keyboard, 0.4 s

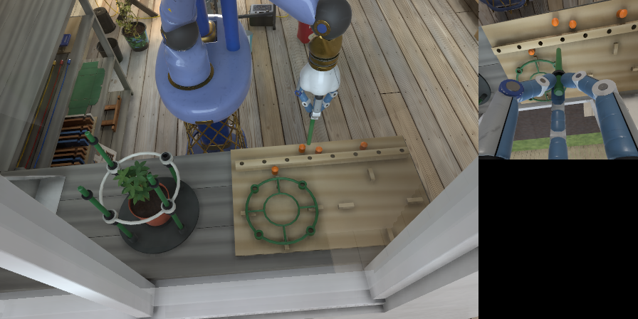R 142 621 532, 1 100 -1, 81 -1 -59, 7, tips 0 -11 146, 11 6 146, -9 5 146. Base. Camera 887, -6 84 54, 100 7 0

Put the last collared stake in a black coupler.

> a85 r38 s13 x7
